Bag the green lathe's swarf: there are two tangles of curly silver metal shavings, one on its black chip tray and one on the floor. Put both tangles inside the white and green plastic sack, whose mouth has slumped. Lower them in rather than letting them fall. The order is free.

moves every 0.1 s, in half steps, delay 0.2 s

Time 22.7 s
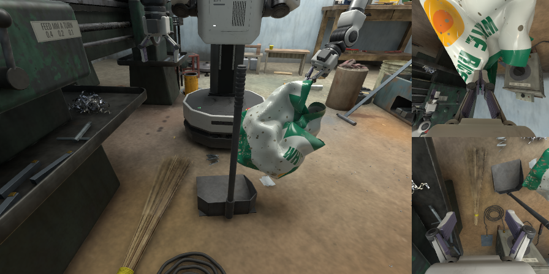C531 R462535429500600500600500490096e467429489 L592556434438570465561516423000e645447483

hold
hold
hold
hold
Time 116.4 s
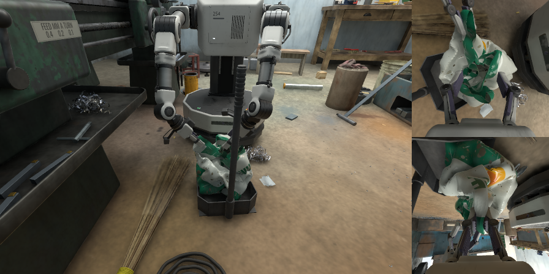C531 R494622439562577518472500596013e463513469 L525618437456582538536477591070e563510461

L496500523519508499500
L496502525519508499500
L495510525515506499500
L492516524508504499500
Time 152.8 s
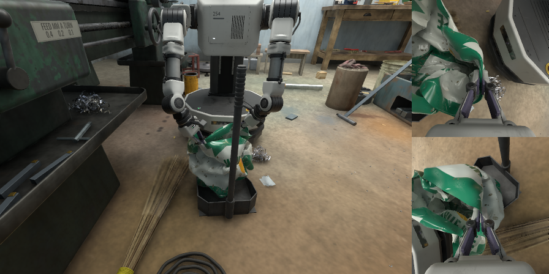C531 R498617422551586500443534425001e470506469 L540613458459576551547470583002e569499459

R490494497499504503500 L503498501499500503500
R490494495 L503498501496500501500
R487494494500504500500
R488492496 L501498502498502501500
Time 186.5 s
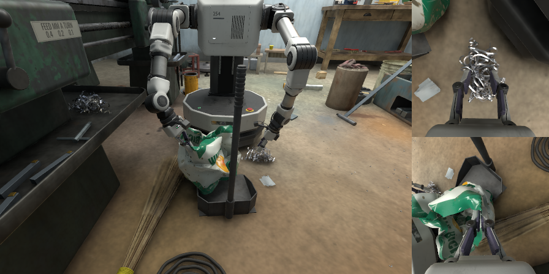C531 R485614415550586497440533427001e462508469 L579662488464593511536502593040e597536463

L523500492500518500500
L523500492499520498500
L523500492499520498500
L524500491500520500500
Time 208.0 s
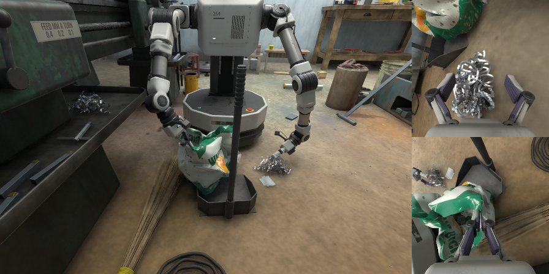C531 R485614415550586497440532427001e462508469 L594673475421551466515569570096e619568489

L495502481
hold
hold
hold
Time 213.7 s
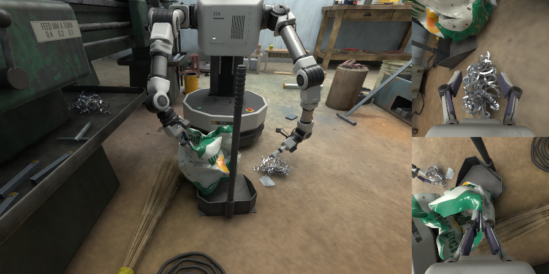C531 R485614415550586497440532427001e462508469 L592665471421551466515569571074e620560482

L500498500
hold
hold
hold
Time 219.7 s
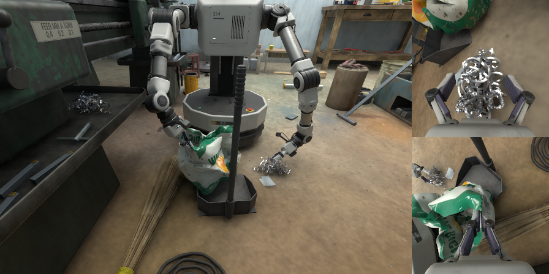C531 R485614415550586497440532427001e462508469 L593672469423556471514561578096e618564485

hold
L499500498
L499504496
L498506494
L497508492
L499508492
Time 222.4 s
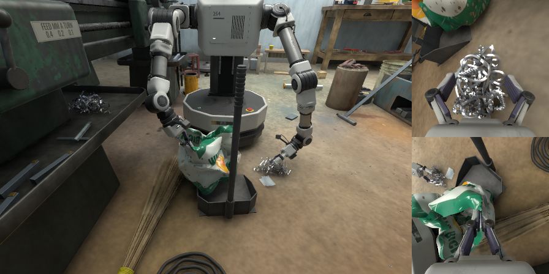C531 R485614415550586497440532427001e462508469 L592674467423556471515561578096e617567487

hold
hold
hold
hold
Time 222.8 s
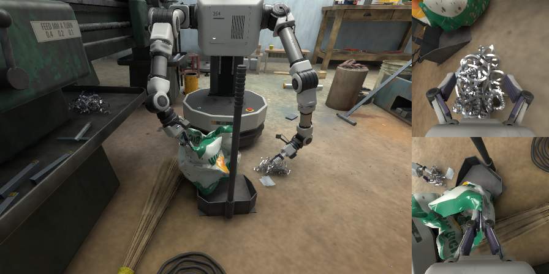C531 R485614415550586497440532427001e462508469 L592674467423557471515560579094e617566486

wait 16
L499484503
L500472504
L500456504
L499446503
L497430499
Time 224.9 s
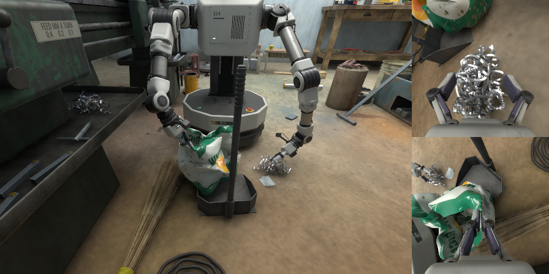C531 R485614415550586497440532427001e462508469 L592670468423557471515560579094e618562482

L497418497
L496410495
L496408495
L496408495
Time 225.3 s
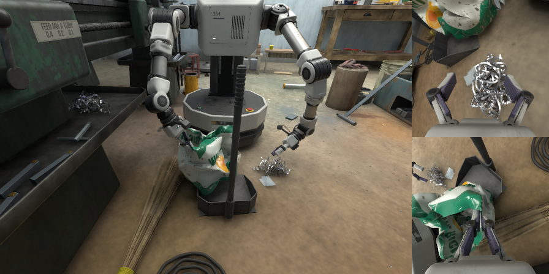C531 R485614415550586497440533427001e462508469 L592653467424557471515560579094e622547473

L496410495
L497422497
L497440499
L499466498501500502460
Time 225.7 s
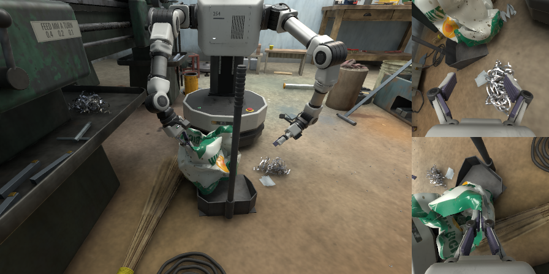C531 R485614415550586497440533427001e462508469 L591638467423557471515560579076e629531468

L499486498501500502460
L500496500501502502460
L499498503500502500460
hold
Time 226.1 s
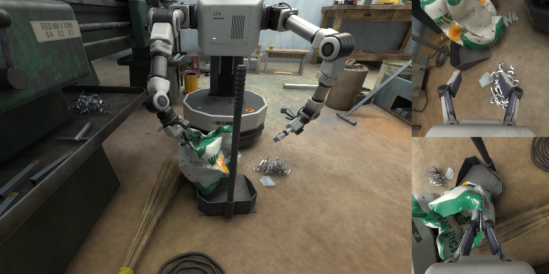C531 R485614415550586497440532427001e462508469 L591635466423557471514560579076e631527468

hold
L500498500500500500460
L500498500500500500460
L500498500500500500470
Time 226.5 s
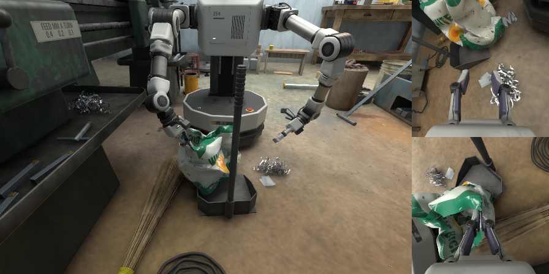C531 R485614415550586497440532427001e462508469 L591635467423557472515560579030e631527468

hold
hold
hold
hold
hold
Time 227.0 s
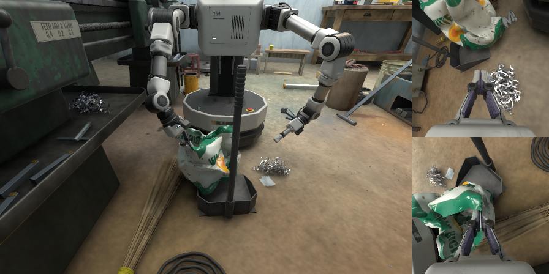C531 R485614415550586497440532427001e462508469 L591635467423557472515559579000e631527468

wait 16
L502516510500500500540
L502538518500500500540
L505558524498498501540
L506566528497498499540
L507568530497498499540
L507568530499498498540
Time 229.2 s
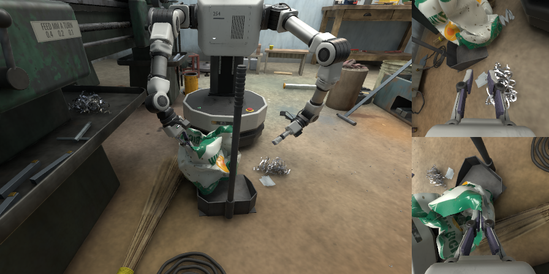C531 R485614415550586497440532427001e462508469 L592643470423556471514560579044e628537470

L506566521500498500522
L502560512
L500552500
L499546492
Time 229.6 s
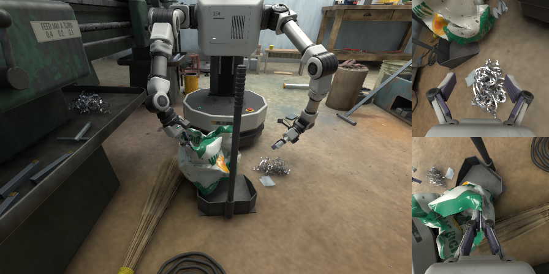C531 R485614415550586497440532427001e462508469 L593657474423556470513560579096e623551476

L499540485
L500536487
L499522492
L499508496
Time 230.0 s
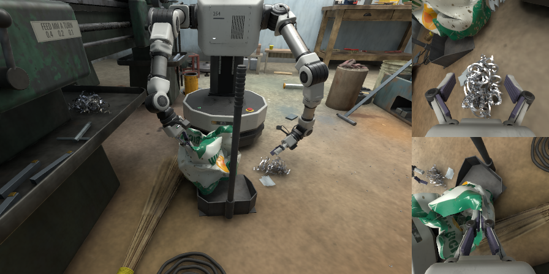C531 R485614415550586497440532427001e462508469 L593665473423556470513560579096e620559481

hold
hold
hold
hold
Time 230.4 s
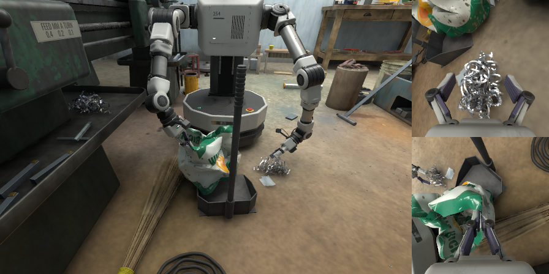C531 R485614415550586497440532427001e462508469 L593667472423556470513560579096e619560481

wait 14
L500508494
L499518485499500498500
L498524482
L498522482
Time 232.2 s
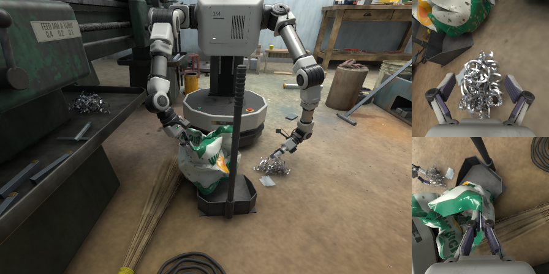C531 R485614415550586497440532427001e462508469 L593669471423556470514560579096e619561482

L498514488
hold
L500500500
hold
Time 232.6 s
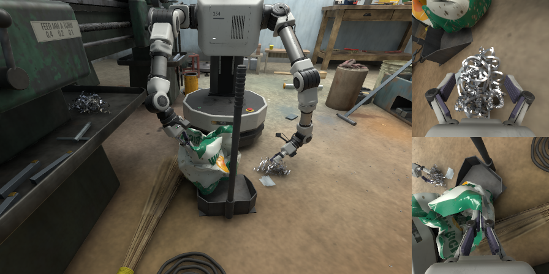C531 R485614415550586497440532427001e462508469 L592672468423557470514560579096e617564485

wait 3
L499500498
L499502496500498500500
L498506494
L498508494
L497508492
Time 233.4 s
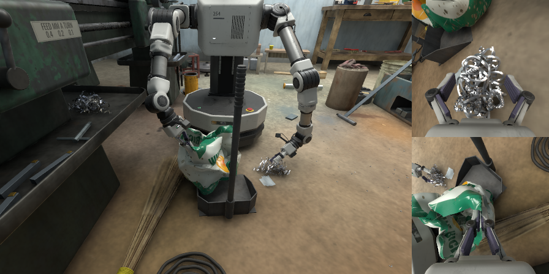C531 R485614415550586497440532427001e462508469 L592673468424557470513560579096e617565485

L498506494
hold
hold
L500498500
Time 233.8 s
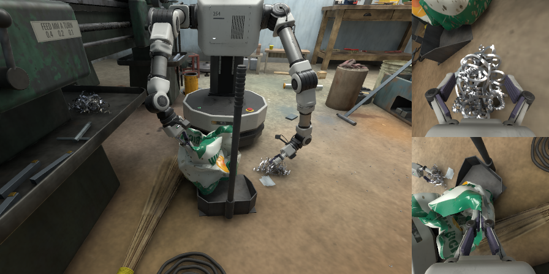C531 R485614415550586497440532427001e462508469 L592674467423557469513560579096e616567487

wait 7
L501496502500500500490
L501494502501500502490
L500494500501500502490
hold
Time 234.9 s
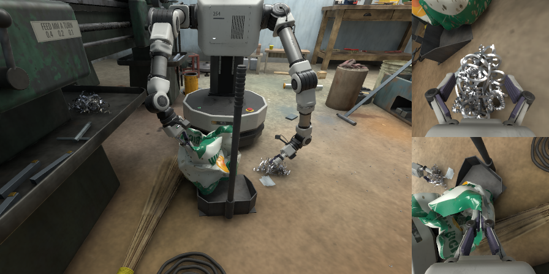C531 R485614415550586497440532427001e462508469 L592674467423557469513560579095e616567486

L500498500
hold
hold
hold
hold
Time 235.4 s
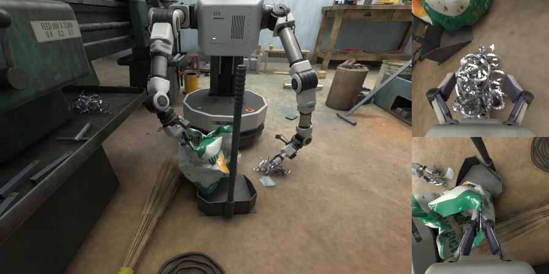C531 R485614415550586497440532427001e462508469 L592674467423556470513560579094e616567486

L501488502
L501478504
L500468506
L500462506
L500452506
L501442504500502500500
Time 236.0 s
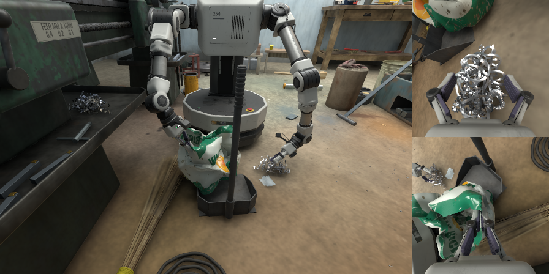C531 R485614415550586497440532427001e462508469 L592669468423556469513560579094e618561482

L500436504
L500432504
L500432504
L500432504
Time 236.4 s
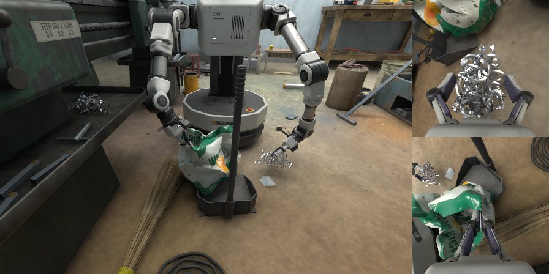C531 R485614415550586497440532427001e462508469 L592658468424557470513560579094e622550475

L499440503
L499452503
L499470503
hold
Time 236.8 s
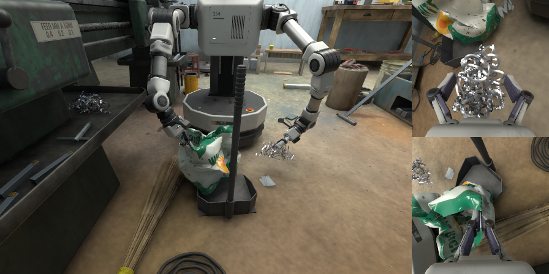C531 R485614415550586497440532427001e462508469 L592648469424557470513560579094e626539471

hold
hold
hold
hold
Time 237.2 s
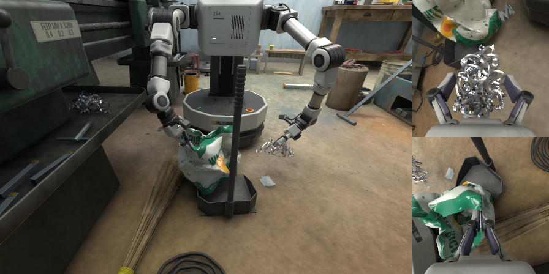C531 R485614415550586497440532427001e462508469 L592645469423556470513560579094e627538470

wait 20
R503498501 L500494500
R514496503 L499478496
R529494502 L497458491
R539492503 L496442489
R542492504 L495434487
R541494506 L497432486
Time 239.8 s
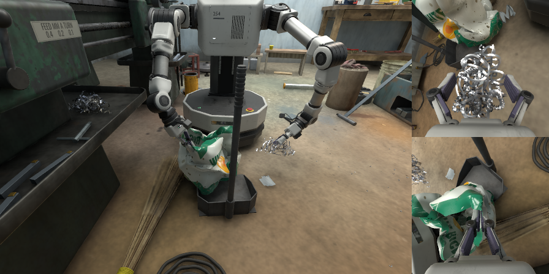C531 R488613415550586497440532427001e465507469 L592640468423557470513560579094e629531469

R541494508 L494432485
R540496511 L495432487
R541498513 L494432485
R537500514 L495434487
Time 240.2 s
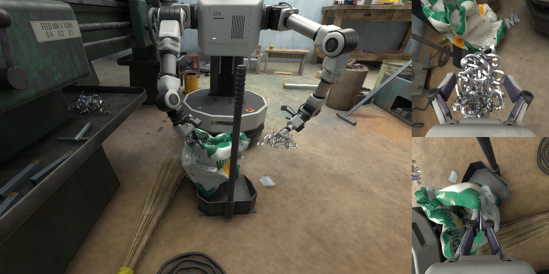C531 R496612416550587497440532427001e470505469 L591628465423557470513560579094e635518468

R538502516 L495434487
R536502517 L496440489
R534502517 L496446489
R522502513 L496466495
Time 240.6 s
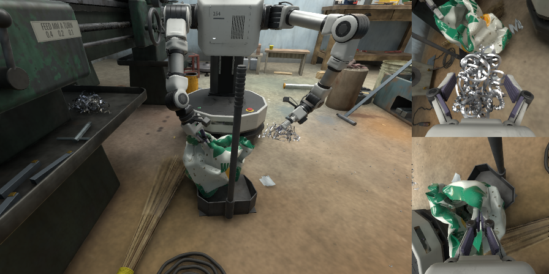C531 R504613419550587497440532427001e475503469 L590616463423557470513560579094e640506469

R508500505
hold
hold
L500498500
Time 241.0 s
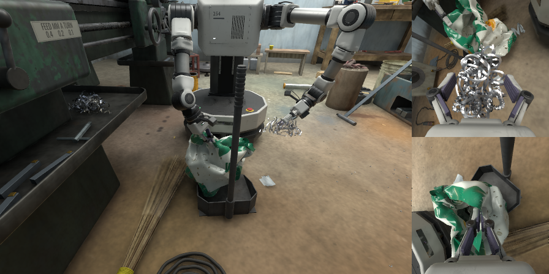C531 R507613420550587497440532427001e477503469 L590610462423556470513560579094e642502470

hold
hold
hold
hold
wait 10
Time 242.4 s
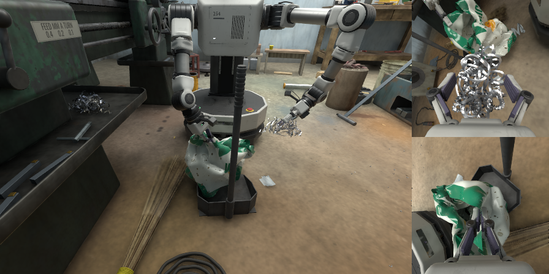C531 R507613420550587497440532427001e477503469 L590610462423556470513560579094e642502470

hold
hold
hold
hold
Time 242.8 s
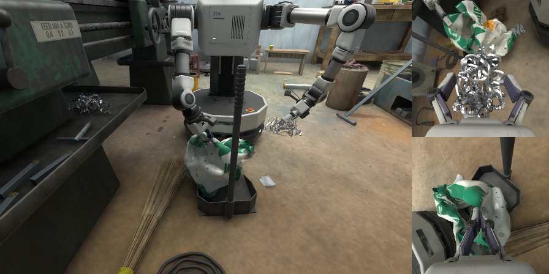C531 R507613420550587497440532427001e477503469 L590610462423556470513560579094e642502470

hold
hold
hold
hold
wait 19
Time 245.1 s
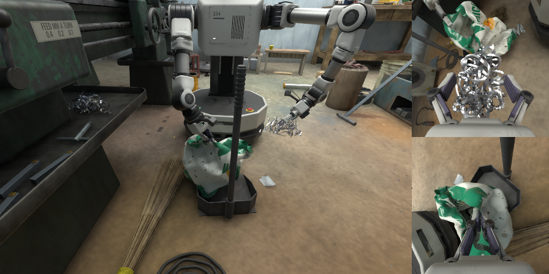C531 R507613420550586497440532427001e477503469 L590610462423556470513560579094e642502470

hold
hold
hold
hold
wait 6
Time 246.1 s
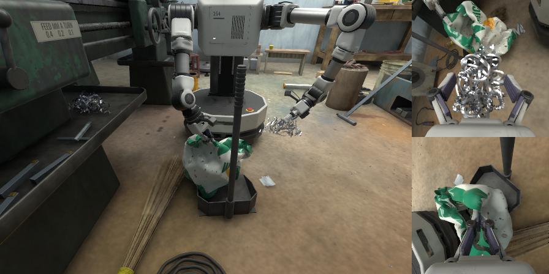C531 R507613420550586497440532427000e477503469 L590610462423556470513560579094e642502470

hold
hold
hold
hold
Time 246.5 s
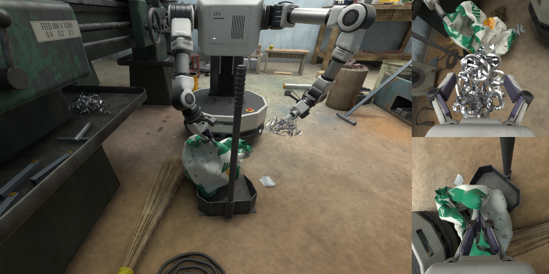C531 R507613420550586497440532427001e477503469 L590610462423556470513560579094e642502470

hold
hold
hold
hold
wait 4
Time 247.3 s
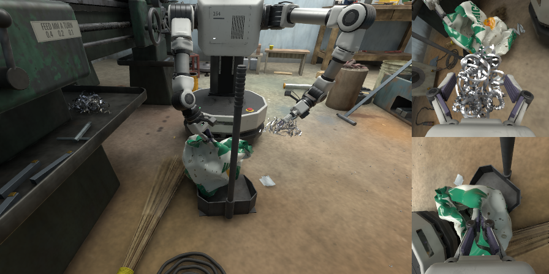C531 R507613420550586497440532427001e477503469 L590610462423556470513560579094e642502470

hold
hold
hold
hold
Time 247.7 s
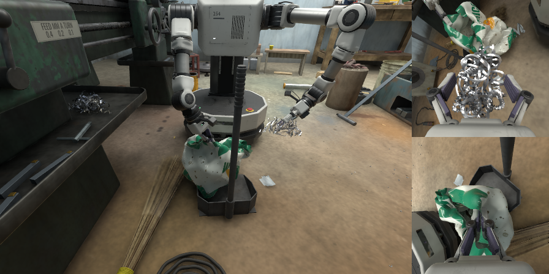C531 R507613420550586497440532427001e477503469 L590610462423556470513560579094e642502470

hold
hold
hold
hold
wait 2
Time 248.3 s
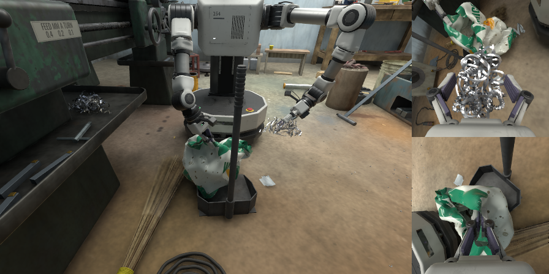C531 R507613420550586497440532427001e477503469 L590610462423556470513560579094e642502470

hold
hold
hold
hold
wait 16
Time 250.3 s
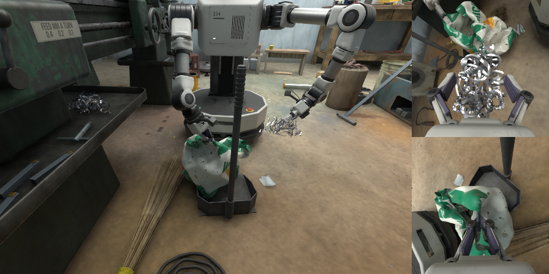C531 R507613420550586497440532427001e477503469 L590610462423556470513560579094e642502470

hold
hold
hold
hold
